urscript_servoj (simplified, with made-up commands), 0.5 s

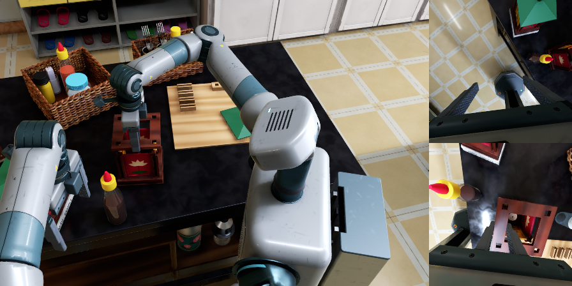R joints 95 57 -83 121 -82 98 49, 505 -296 200, 0 0 -100, 27 -96 0, 33. L joints 120 28 -90 104 -61 97 -102, 515 96 378, 0 0 -100, 0 -100 0, 128. Torso joints 778. Base. Camera 152 528 1188, 8 -66 -75, -99 -17 4
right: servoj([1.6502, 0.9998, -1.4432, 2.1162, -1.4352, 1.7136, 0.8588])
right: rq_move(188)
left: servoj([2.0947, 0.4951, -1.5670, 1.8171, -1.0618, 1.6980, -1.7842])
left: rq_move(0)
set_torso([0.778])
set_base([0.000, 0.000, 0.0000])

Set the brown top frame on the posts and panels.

right: servoj([1.6557, 0.9896, -1.4769, 2.1146, -1.4526, 1.6818, 0.8646])
right: rq_move(208)
left: servoj([2.0965, 0.4949, -1.5656, 1.8136, -1.0595, 1.7004, -1.7862])
set_torso([0.776])
set_base([0.000, 0.000, 0.0003])
